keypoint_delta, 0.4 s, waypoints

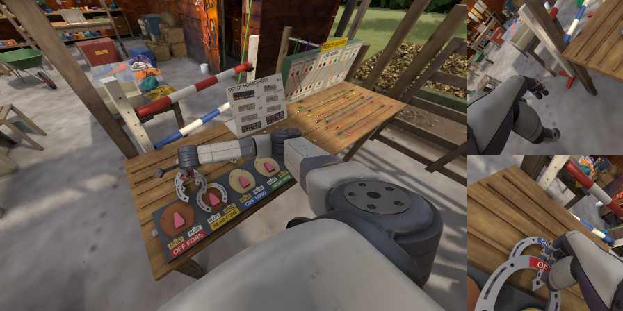R -209 588 401, 3 100 -5, -55 6 83, 14, tips 17 31 124, 22 61 126, 2 58 125, -12 54 121, -28 56 109. L -599 376 99, 0 100 0, 23 0 -97, 67, tips 15 -6 124, 24 -87 126, 6 -88 125, -10 -41 66, -22 -39 60. Base. Camera 1523, 0 75 66, 100 0 0

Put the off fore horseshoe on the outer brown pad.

R463503412493500510508498487t505546473i497472487m502488494r501497499l500501500 L500500499t500500500i500500500m500500500r500500500l501500499 B500500500
